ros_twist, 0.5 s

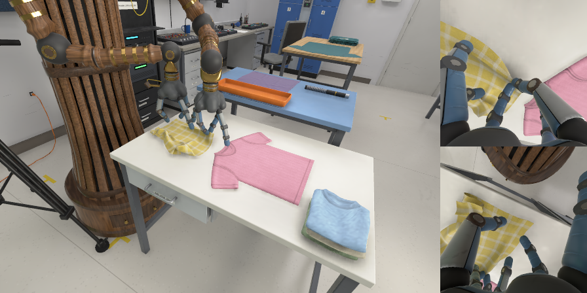R 341 223 740, 0 0 -100, -4 100 0, 49, tips 0 -34 179, 146 0 157, 0 34 179, -146 0 158. L 530 287 743, 0 0 -100, -4 100 0, 0, tips 0 7 179, 116 0 177, 0 -10 180, -116 0 177. Base. Camera 1191 -205 1231, -63 53 -57, 61 79 6

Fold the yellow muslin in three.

right_twist: {linear: {x: 0.002, y: 0.006, z: -0.009}, angular: {x: 0.00, y: 0.00, z: 0.00}}
right_gripper: {position: 0.049}
right_thumb: {thumb_x: 0.000, thumb_y: 0.000, thumb_z: 0.000}
right_index: {index_x: 0.000, index_y: 0.000, index_z: 0.000}
right_middle: {middle_x: 0.000, middle_y: 0.000, middle_z: 0.000}
right_ring: {ring_x: 0.000, ring_y: 0.000, ring_z: 0.000}
left_twist: {linear: {x: 0.000, y: 0.000, z: 0.000}, angular: {x: 0.00, y: 0.00, z: 0.00}}
left_gripper: {position: 0.000}
left_thumb: {thumb_x: 0.000, thumb_y: 0.000, thumb_z: 0.000}
left_index: {index_x: 0.000, index_y: 0.000, index_z: 0.000}
left_middle: {middle_x: 0.000, middle_y: 0.000, middle_z: 0.000}
left_ring: {ring_x: 0.000, ring_y: 0.000, ring_z: 0.000}
cmd_vel: {linear: {x: 0.000, y: 0.000}, angular: {z: 0.000}}
